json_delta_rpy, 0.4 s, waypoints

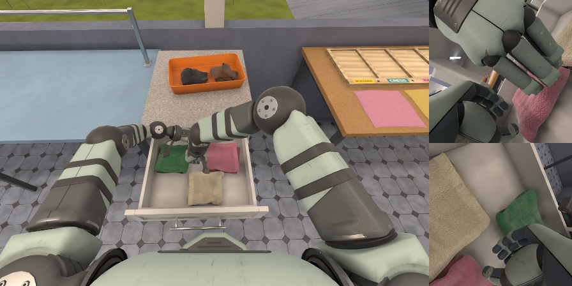R 462 55 807, 19 -46 -87, 10 89 -45, 22, tips 13 23 104, 17 57 105, 3 57 105, -10 57 102. L 549 54 809, 20 -44 -88, 9 90 -43, 23, tips 12 -22 104, 18 -57 105, 3 -57 105, -10 -57 102. Base. Head 0 57. Camera 125 2 1475, 54 0 -84, 0 -100 0

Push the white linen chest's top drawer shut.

{"right": {"position": {"x": 0.2, "y": -0.6, "z": 0.0}, "thumb": {"thumb_x": 0.1, "thumb_y": -0.3, "thumb_z": 0.0}, "index": {"index_x": 0.0, "index_y": 0.1, "index_z": 0.0}, "middle": {"middle_x": 0.0, "middle_y": 0.1, "middle_z": 0.0}, "ring": {"ring_x": 0.0, "ring_y": 0.1, "ring_z": 0.0}}, "left": {"position": {"x": -1.1, "y": -1.0, "z": 0.6}, "thumb": {"thumb_x": 0.1, "thumb_y": 0.0, "thumb_z": -0.2}, "index": {"index_x": 0.0, "index_y": 0.1, "index_z": 0.0}, "middle": {"middle_x": 0.1, "middle_y": -0.1, "middle_z": -0.2}, "ring": {"ring_x": 0.0, "ring_y": -0.1, "ring_z": 0.0}}, "base": {"forward": 0.0, "left": -0.1, "turn_left": 0.0}}
